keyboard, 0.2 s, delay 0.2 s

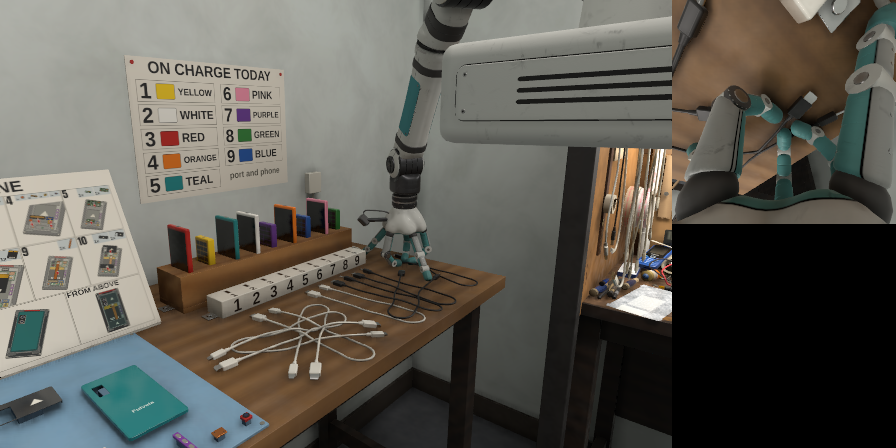R 163 354 1057, 2 100 6, 80 -5 59, 17, tips 0 -16 132, 109 -35 133, 10 14 133, -10 14 133, -114 -37 128. Base. Camera 354, 0 23 97, 100 1 0

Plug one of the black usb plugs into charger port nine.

> x15 thumb 0 4 -1 middle -3 -3 0 ring 2 -3 0
